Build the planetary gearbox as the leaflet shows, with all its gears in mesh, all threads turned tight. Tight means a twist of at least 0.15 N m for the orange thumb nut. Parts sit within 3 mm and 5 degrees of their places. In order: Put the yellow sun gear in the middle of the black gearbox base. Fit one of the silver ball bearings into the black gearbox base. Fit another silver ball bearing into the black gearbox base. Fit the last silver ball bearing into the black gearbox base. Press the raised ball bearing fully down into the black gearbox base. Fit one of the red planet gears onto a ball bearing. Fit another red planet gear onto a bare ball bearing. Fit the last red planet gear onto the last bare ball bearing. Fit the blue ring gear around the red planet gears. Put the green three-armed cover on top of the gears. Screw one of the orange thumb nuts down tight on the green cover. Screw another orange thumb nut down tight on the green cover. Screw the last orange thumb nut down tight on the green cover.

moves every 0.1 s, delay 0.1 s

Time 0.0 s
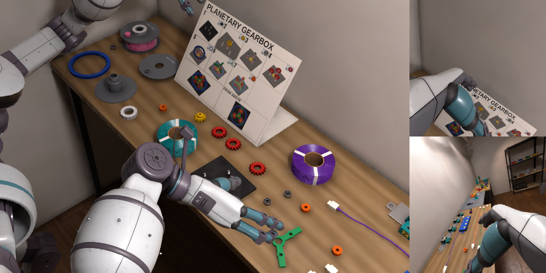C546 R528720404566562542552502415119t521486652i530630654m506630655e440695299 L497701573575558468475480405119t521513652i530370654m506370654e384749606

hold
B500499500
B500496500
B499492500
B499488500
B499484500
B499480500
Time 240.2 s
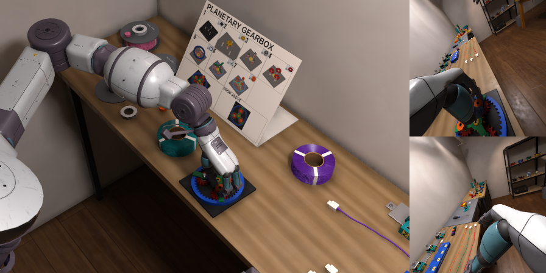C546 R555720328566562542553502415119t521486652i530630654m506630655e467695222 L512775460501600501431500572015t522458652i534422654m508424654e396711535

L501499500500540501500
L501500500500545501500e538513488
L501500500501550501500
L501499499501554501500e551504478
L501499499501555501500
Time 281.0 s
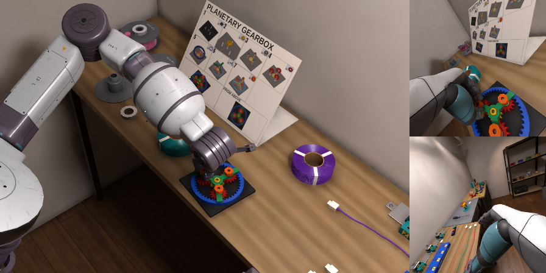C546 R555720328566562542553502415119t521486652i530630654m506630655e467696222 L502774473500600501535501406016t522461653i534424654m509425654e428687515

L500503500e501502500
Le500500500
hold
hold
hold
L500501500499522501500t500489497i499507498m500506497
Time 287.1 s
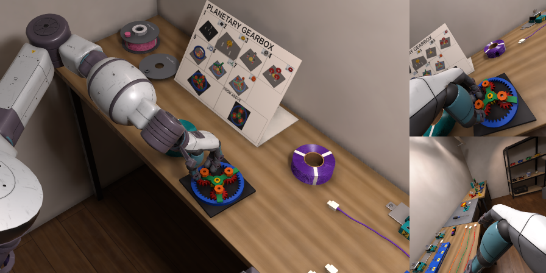C546 R555720328566562542552502415119t521486652i530630654m506630655e467695222 L502775474501600499434500424031t522468653i534416654m509416655e399706533

L501500498502443502500e559469467
L502500498501443502500e552456462
L501500499501444502500e544458461
L501498499501460502500e528470472
L500499500501481502500
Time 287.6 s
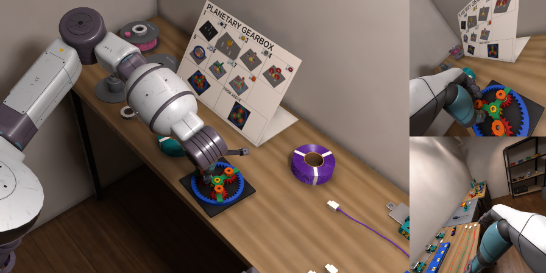C546 R555720328566562542552502415119t521486652i530630654m506630655e467695222 L502775473502600499529499404031t522468653i534416654m509416655e426691518

hold
hold
L498500500m500501500
L498500500501500500500t500496500i500503500m500505500
Li500504500m500506500
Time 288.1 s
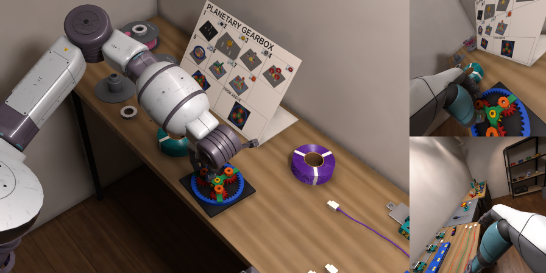C546 R555720328566562542553502415119t521486652i530630654m506630655e467696222 L502775473500600500545500411031t522468653i534416654m509416655e429688515

L499500500500501500500t500496500i500504500m500506500
L500500500500503500500t499496500i500504500m500505499
L500500500500508500500i500504500
L500500500500524500500t500501500i500504500m500502500e487494506
L499500500500540500500t500497499i500501500m500501500
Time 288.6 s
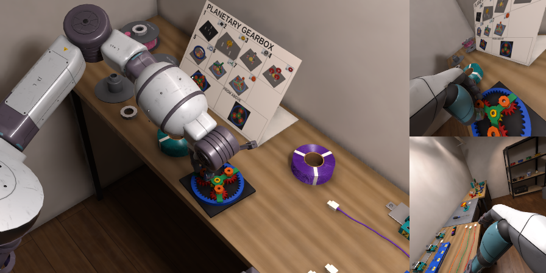C546 R555720328566562542553502415119t521486652i530630654m506630655e467696222 L502775473500600501540501408019t521463653i534422654m509424654e429687515

L498500500500551500500t501490497i499503499m500504498e463497520
L498501501500555500500t501484495i499506498m499507497e453516530
L499500501500556499500t501485496
L499500502500556499500t501485496i499508497m499508497
L499500502500555499500e436520527
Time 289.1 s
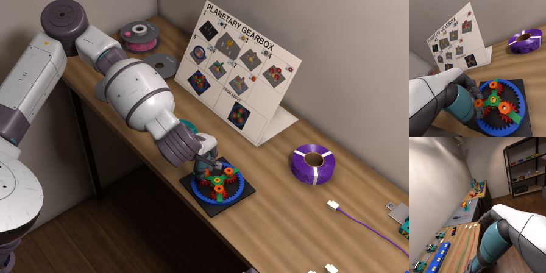C546 R555720328566562542553502415119t521486652i530630654m506630655e467696222 L501775473499600501456501410015t522460652i534423654m508426654e409691526

L499500502499553499500
L500500501499548499500t500485496e448518516
L500500501499543499500
L500500501498540500500
L500500501498537500500e477510505
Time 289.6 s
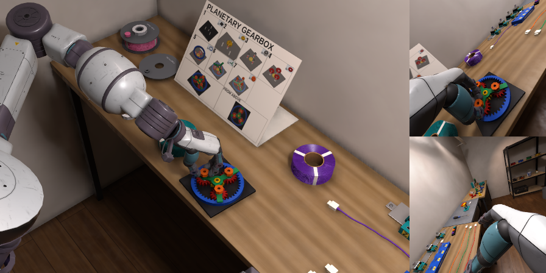C546 R555719328566562542553502415119t521486652i530630654m506630655e467696222 L501775474500600503402501478014t522459652i534423654m508427654e383699535

L500500501498534500500
L500500501499532500500e492515504
L501499500499532500500e497523505
L501500500499533500500e504526504
L501500500499533500500e510527503
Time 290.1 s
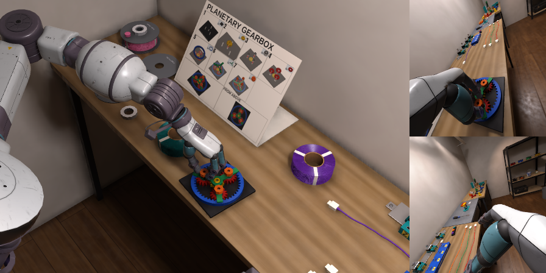C546 R555720328566562542553502415119t521486652i530630654m506630655e467696222 L501775474501600502408500539014t522459653i534423654m508427654e377707537

L501499501499534500500
L500500501500537500500
L501499500500540501500
L501499500500544501500e540505493
L502499500501550501500
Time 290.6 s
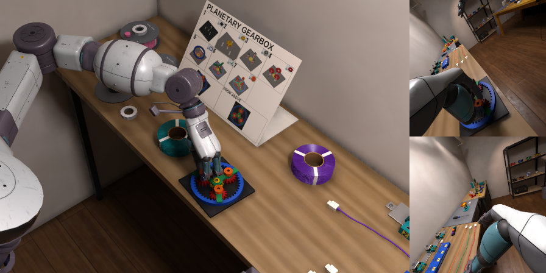C546 R555720328566562542553502415119t521486652i530630654m506630655e467695222 L502775474501600500450500586014t521459653i534423654m508426654e386717538

L502499500501554501500e556501485
L502499499501556501500
L502499499501557501500e558496478
L501500499502557501500e554489476
L501499499503557501500t500492498i499505499m500504499
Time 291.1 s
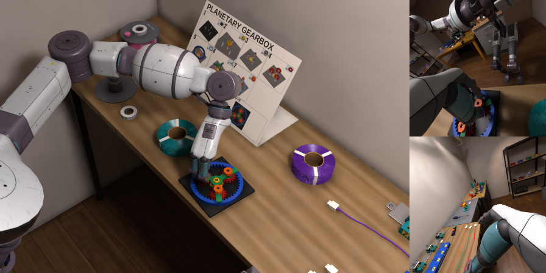C546 R555720328566562542552502415119t521486652i530630654m506630655e467695222 L502776474502600498541501591014t521459653i534423654m508426654e411718531

L501499499503557501500t500499500i500501500m500501500e543483475
L501499499503549501500t500501500i500499500m500499500e533469477
L501496500503528501500e518467483
L500495501502501501500t499501499i500500499m500499499e503474493
L500496502501472500500t500501500i500499500m500499500e487485505
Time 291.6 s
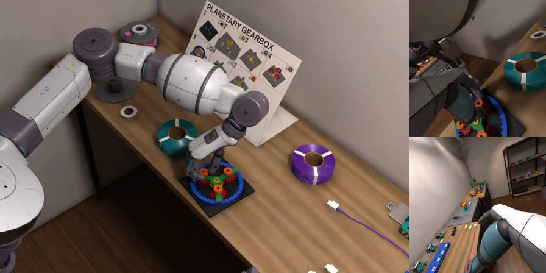C546 R555720328566562542552502415119t521486652i530630654m506630655e467695222 L502775473500600499596500529018t522461653i534420654m508425654e429708520

L499500503501452500500t500504500i500497500m500496500e471500517
L499500503500444500500t500506500i499494500m500492500
L499500502500443500500t500505500i499493500m501493500
L499500502499443499500i499497500e447504524
L498499501499443499500t500502501i500501501m501498501
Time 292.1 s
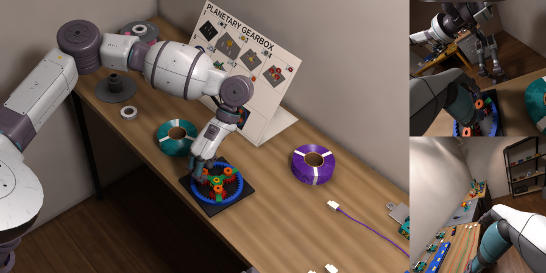C546 R555720328566562542553502415119t521486652i530630654m506630655e467696222 L502774474500600501550499587029t521466653i534415654m508418654e415707528

L498499501499442499500e441497519
L498500501499445498500
L498500500499451498500e451492510
L498500500499457498500
L499499499499461498500
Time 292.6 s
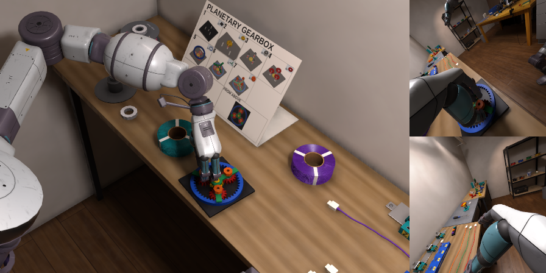C546 R555720328566562542553502415119t521486652i530630654m506630655e467696222 L502774475500600501456499590032t521468654i534416655m509416655e389705535

L499500499500465498500e474486501
L499500499500468499500e483491500
L499500500500469499500e486503502
L499501500500469499500e489513504
L499500500500469499500e496516503
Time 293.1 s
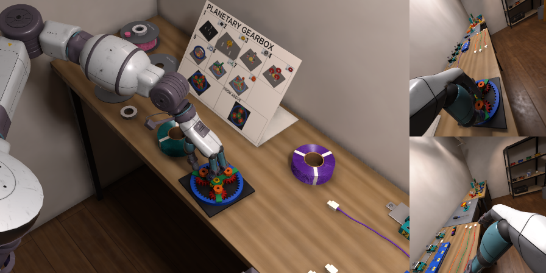C546 R555720328566562542553502415119t521486652i530630654m506630655e467696222 L501774474500600500412500547031t521468654i534416655m509416655e378701536

L500500500501469499500e502519503
L500500499501467499500e507520503
L500500499501463499500
L500499499501460499500
L500499498501457499500
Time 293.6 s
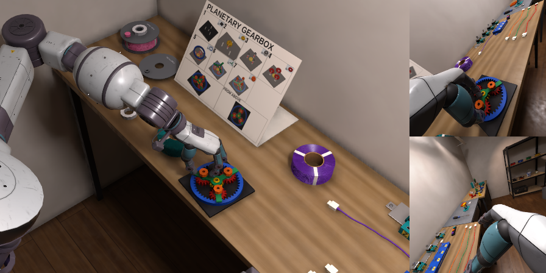C546 R555720328566562542553502415119t521486652i530630654m506630655e467696222 L501774474500600500401500489031t521468654i534416655m509416655e379709538

L501500498501453500500e548489489
L501500499501449500500
L501500499501445500500e563484479
L501501499501444501500
L501500498502444501500e563474468
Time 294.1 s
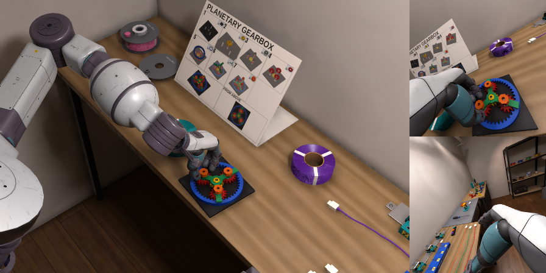C546 R555720328566562542552502415119t521486652i530630654m506630655e467695222 L501774474501600499444500417031t521468654i534416655m509416655e402705532

L501501498501443502500e556461463
L502499499502443501500e548459462
L501499499502452502500e536471469
L500498500501473502500
L500499500500491501500
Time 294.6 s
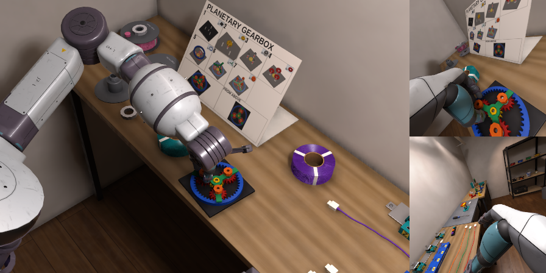C546 R555720328566562542552502415119t521486652i530630654m506630655e467695222 L502775473501600500537500407031t521468654i534416655m509416655e427690517

L499500501
hold
L500500500t500496500i500505500m500503500
L499501500501500500500t500494500i500507500m500505500
L498502501t500494500i500507500m500506500e500498499
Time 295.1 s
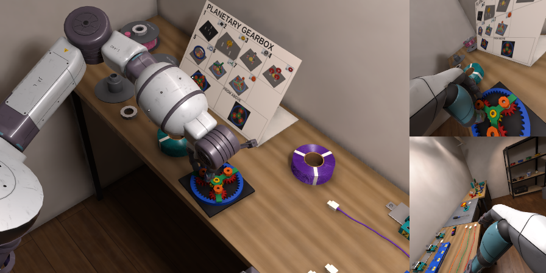C546 R555720328566562542553502415119t521486652i530630654m506630655e467696222 L501775473500600500544500410030t521467654i534417655m509417655e429690516

Lt500494500i500505500m500506500e500498499
L499501500500501500500t500496499i500503499m500502499
L500501500500503500500t501490497i499505498m500503498
L500501500500512500500t501484495i499508497m499505497
L499500500500529500500t501483495i499509497e483495509
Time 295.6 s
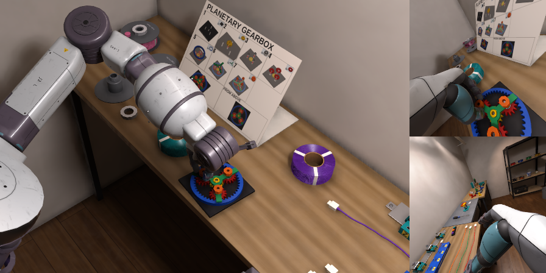C546 R555720328566562542553502415119t521486652i530630654m506630655e467696222 L501775473500600501542501409018t522462653i534423655m509424654e429689516

L499500501500544500500t501483495i499510497m500505498
L498500501500552500500e459498522
L498500502500556500500i498510497m500505498e449516530
L499500502500557500500
L499500502500556499500
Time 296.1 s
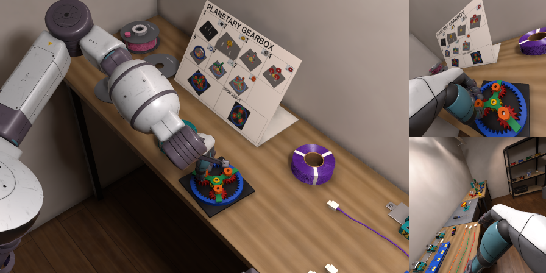C546 R555720328566562542553502415119t521486652i530630654m506630655e467696222 L501775473500600501469501405014t521459653i535424655m509425653e413690524

L499500502499554499500e436521525
L500500502499552499500
L500500502499547499500e450517514
L500500502499542499500
L500500501499539499500
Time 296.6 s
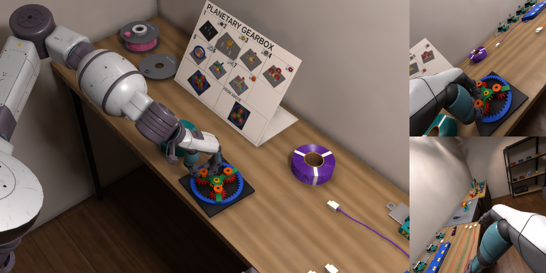C546 R555720328566562542553502415119t521486652i530630654m506630655e467696222 L501775474500600502405500468014t521459653i534424655m509426653e385700535

L500500501499537500500
L501500501499534500500e488507503
L501500501499532500500t503485496e494512503
L501500501499532499500
L501500501499533500500e506524503
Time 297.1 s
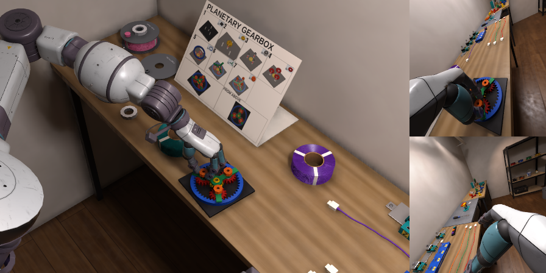C546 R555720328566562542553502415119t521486652i530630654m506630655e467696222 L501775474501600502405500531014t521459653i534424655m509425653e376706537

L501500501499533500500e511528503
L501500501499534501500
L501500500500537501500t503486496m500504499
L502500500500540501500t503487496
L502500500500544501500t503488496i498509497
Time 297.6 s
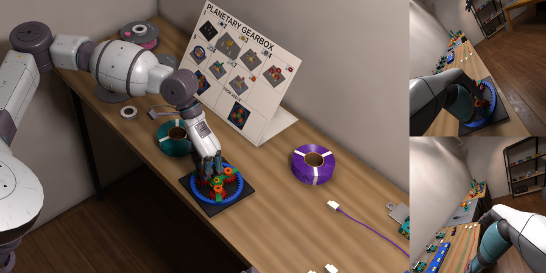C546 R555720328566562542553502415119t521486652i530630654m506630655e467696222 L501775475501600500440500580014t521459653i534424655m509425653e383716538

L502500500500551501500e549504489
L502500500501555501500t502489497m500503499
L502500500501557501500t502488496m500504498e558501481
L502500499502557501500t501486496i498511497m500505498e556495478
L502500499502557501500t501485496e555489475
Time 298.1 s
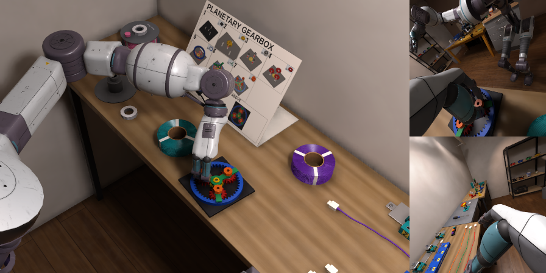C546 R555720328566562542552502415119t521486652i530630654m506630655e467695222 L502776474501600499526501597014t522459653i534424655m509426653e407719532

L502499499502557501500t501492498i499506498m500502499e548488475
L501500499503556501500t501500500i500500499m500499500e542481475
L501498499503544501500t501500500i500499500e529469479
L501495500503523501500t500501500e515471487
L500495501502495500500t499501500i499500500m500499500e499476496
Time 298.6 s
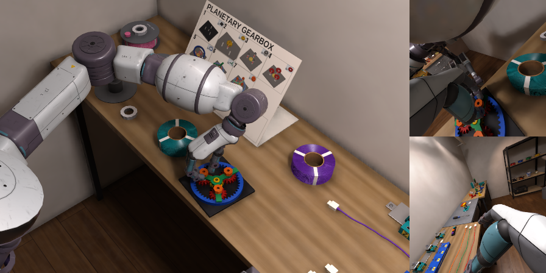C546 R555720328566562542552502415119t521486652i530630654m506630655e467695222 L503776474500600499594500534017t523460653i535422655m509425653e429711521

L500497502501467500500t499501500m500499500e483488508
L499498503500450500500t499505500i499496499m500495500
L499500502500444500500t499506500i499495499m500493501
L499501502499443499500i499494499e451508525
L498500501499442499500i500498500
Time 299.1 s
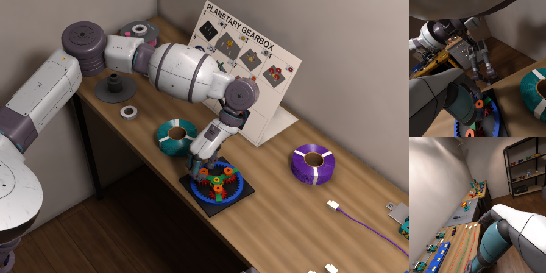C546 R555720328566562542553502415119t521486652i530630654m506630655e467695222 L502774474500600501563500578025t522465653i534418654m509420653e419707526

L497499501499442499500m500498500e441501522
L497499501499443499500t500501500e442498518
L498500501499447498500e444495514
L499500500498453498500
L499500499499457498500e461493506
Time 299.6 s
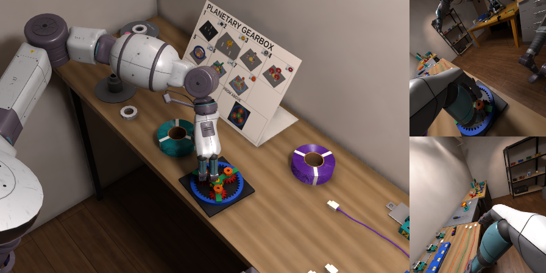C546 R555719328566562542553502415119t521486652i530630654m506630655e467696222 L502774475499600501468499595031t521467653i534416654m509416654e392706535

L499500499499462498500e468488503
L498499499499466498500
L498500500500469499500
L499500500500469499500e487499501
L500500499500469499500e491510503
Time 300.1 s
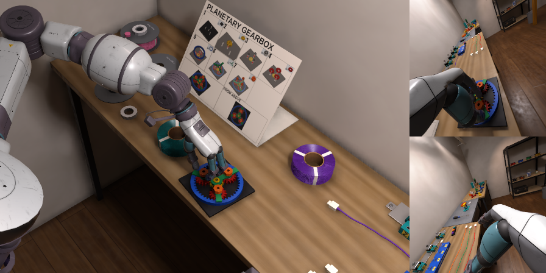C546 R555720328566562542553502415119t521486652i530630654m506630655e467696222 L501774475500600500416500554031t521468653i534416654m509416654e378701536

L499501499500469499500e495518504
L499500500501469499500e502519503
L500500500501466499500e508520503
L500499500501462499500e517516501
L500501499501459500500
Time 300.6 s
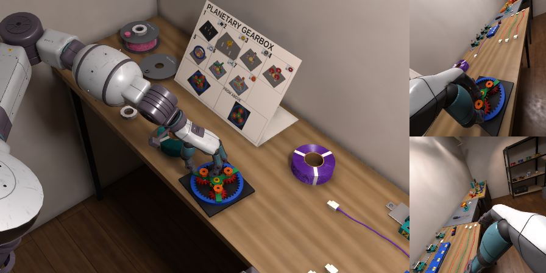C546 R555719328566562542553502415119t521486652i530630654m506630655e467695222 L501774474501600500400501500031t521468653i534416654m509416654e377709538

L501500499501456500500
L500500498501452500500e549487489
L500500499501448500500
L501500499501445500500e565487478
L501502498501444501500e566488474
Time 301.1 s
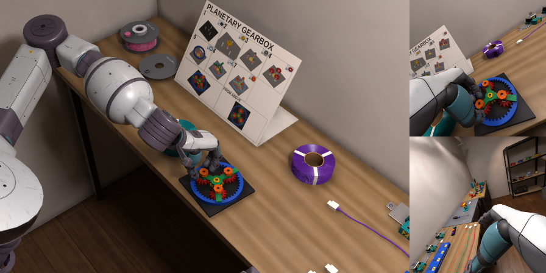C546 R555720328566562542552502415119t521486652i530630654m506630655e467695222 L501774474502600499432501427031t521468653i534416654m509416654e397707534

L501501498502444502500e562471468
L501501498502443502500e555454462
L501497499501443501500e546449459
L500498499501455502500e532468470
L500498500501477502500
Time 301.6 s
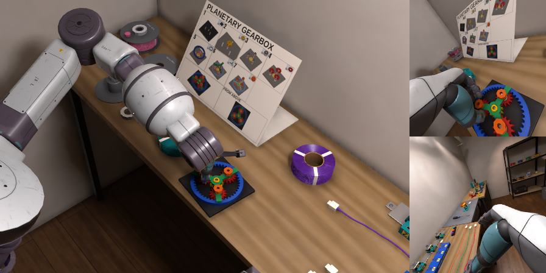C546 R555720328566562542552502415119t521486652i530630654m506630655e467695222 L501775473502600500526500403031t521468653i534416654m509416654e425692519

L500500501
hold
hold
L501501500500500500500t500497500i500502500m500503500
L501502501t500495500i500504500m500504500
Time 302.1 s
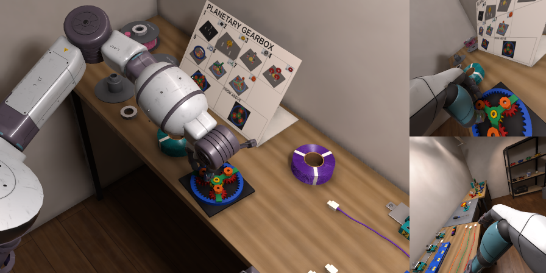C546 R555720328566562542553502415119t521486652i530630654m506630655e467695222 L501775474500600501545501410031t521468653i534416654m509416654e429689515

L501502501
Lt500496500i500504500m500504500
L500501500500503500500t500497500i500504500m500504500
L500500500500509500500t500501500i500504500m500504500
L499500500500524500500t500499500i500499500m500499500e486495507
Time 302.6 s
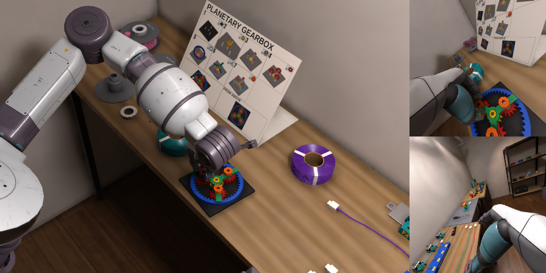C546 R555720328566562542553502415119t521486652i530630654m506630655e467695222 L501775474500600501543501410021t522463653i534421654m509422654e429689516

L499501501500539500500t500494498i499501499m500501499
L498500501500550500500t501487496i499504498m500503498e462496520
L498500501500555500500t501483495i499507498m500507497e452510528
L498500501500557499500m500506498e443523533
L499500502499556499500
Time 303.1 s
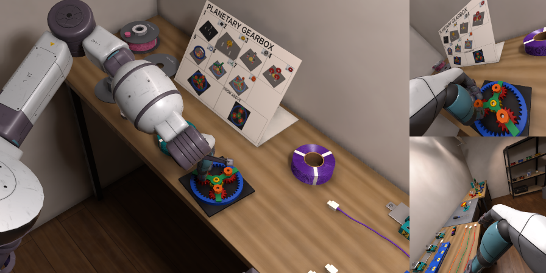C546 R555720328566562542553502415119t521486652i530630654m506630655e467696222 L501776474499600501475501403017t523460652i533422654m509423653e415689523

L499500502499555499500i499507498e436524527
L500500502499553499500
L500500501499548499500e447517516
L500500501499543499500
L501500501499540499500
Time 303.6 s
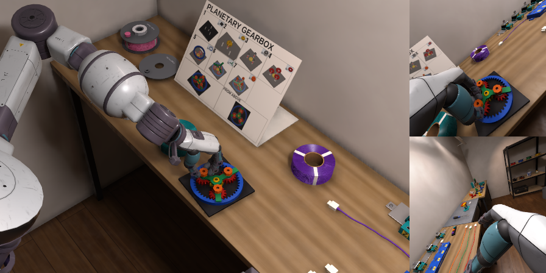C546 R555720328566562542553502415119t521486652i530630654m506630655e467696222 L501776474500600502407500464017t523460652i533423654m509423654e386700535

L501500501499537500500e478509505
L501500501498534500500
L501500501498532500500
L501499501499532500500e498516503
L502499500499533500500e506524503
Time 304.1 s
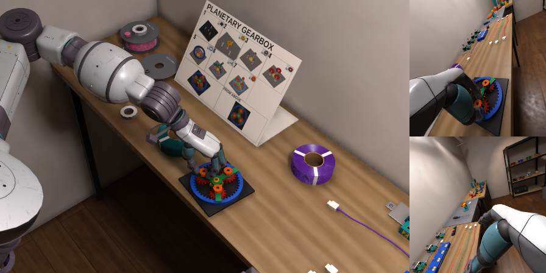C546 R555720328566562542553502415119t521486652i530630654m506630655e467695222 L501776475500600501404500528017t522460652i533423654m509423654e376705537

L502499500499533500500e511529503
L502499500499534500500
L501499500499537501500
L501499499500540501500
L502499499500544501500
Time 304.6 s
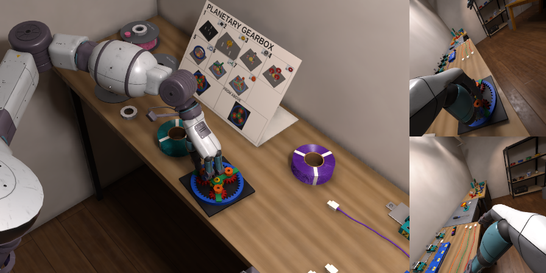C546 R555720328566562542553502415119t521486652i530630654m506630655e467695222 L501776475501600501437500578017t522460652i533423654m509423654e382715538

L502499499500550501500
L502499499500555502500e557503485
L502499498501557502500
L502499498501557502500e558495478
L501499497501557502500e554489476
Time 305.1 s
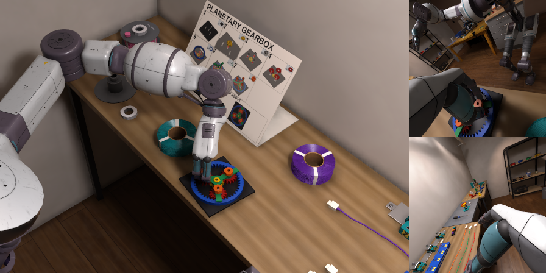C546 R555720328566562542552502415119t521486652i530630654m506630655e467695222 L502776475502600500522500597017t522460652i533423654m509423654e406719533

L501499497502557501500t500491498i499504499m500504499
L501499497502557501500t500499500i500501500m500501500e544485475
L501498497502548502500t500501500i500499500m500499500e533469477
L501495498502527501500e520467484
L500494499502501501500t499501500i500500499m500498500e504476493
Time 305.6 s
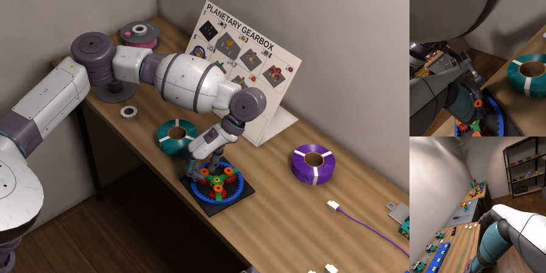C546 R555720328566562542552502415119t521486652i530630654m506630655e467695222 L503776474501600499593499536019t523461653i534421654m509423654e428712522

L499495501501472500500i500500499m500498500e486487506
L499498502500453500500t500504500i500497500m500496500e473500516
L499500503499444500500t500504500m500496500
L499501502499443500500t499504500
Re499499500 L498500502499443500500t499503500m500497500e447504524
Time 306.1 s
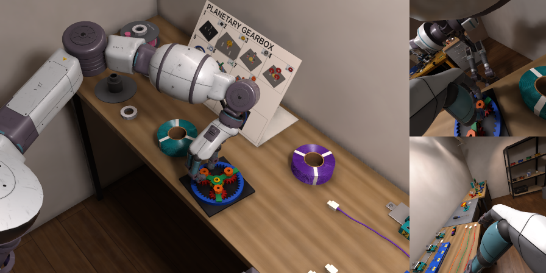C546 R555720328566562542553502415119t521486652i530630654m506630655e467695222 L503774474500600501566499575025t522464653i534418654m509419654e420707525

L498499501499443499500i500499500
L498499500498443498500e440497519
L498499500498445498500m500500501
L498499500498451499500i500499501m500500501e452493510
L498500500499456499500
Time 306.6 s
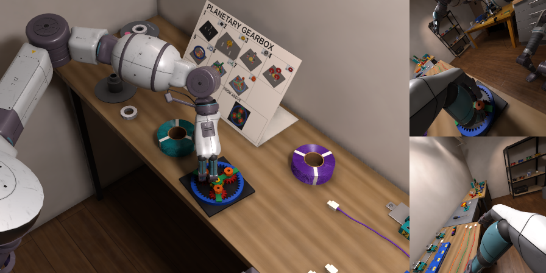C546 R555719328566562542553502415119t521486652i530630654m506630655e467695222 L502774475500600502471498596030t522467653i534417654m509416654e393707535

L499500499499461498500
L499500499499466498500e476489501
Re502504500 L499500499499468499500
L499499499500469499500e486497501
L499500499500469499500e490511503
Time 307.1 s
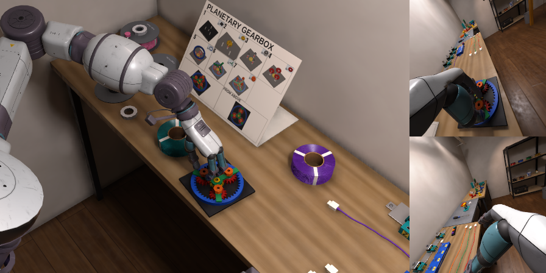C546 R555719328566562542553502415119t521486652i530630654m506630655e467696222 L502774475500600500417500556031t522467653i534416655m509416655e379701536

L499501500500468499500e494517504
L499501501500468499500e501520503
L500500500501466499500e508522503
L500500499501462500500e518518501
L500500499501458500500
